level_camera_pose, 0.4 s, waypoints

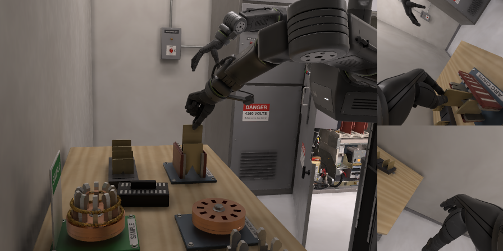R 73 90 1372, 0 100 0, -100 0 6, 81, tips 13 -10 103, 18 89 104, 3 90 105, -11 90 102, -24 88 86. L 25 217 958, -40 92 -1, 30 12 -94, 0, tips 14 -33 105, 15 -44 106, 5 -37 53, -8 -36 47, -18 -35 43. Base. Camera 1220, 1 22 97, 100 -4 0
R518523593500600500400500506081t500500500i500500500m500500500r500500500l500500500 L506554490460592499530512406000t500500500i500500500m500500500r500500500l500500500 B500500500

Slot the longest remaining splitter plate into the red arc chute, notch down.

R518522593500600500400500506081 L506565490460592499530512405000t502490497i501510496
